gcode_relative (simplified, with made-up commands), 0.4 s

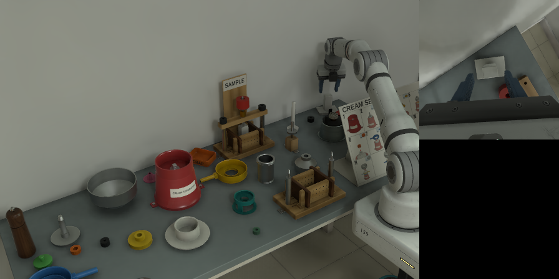R -303 -699 115, -13 -22 -97, -86 50 0, 56. Base. Camera 1116 695 1065, -43 -74 -52, -84 53 -6

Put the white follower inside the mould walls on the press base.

G91 G1 X-0.7 Y-0.3 Z-3.5 A0.0 B0.0 C0.5 S56.5
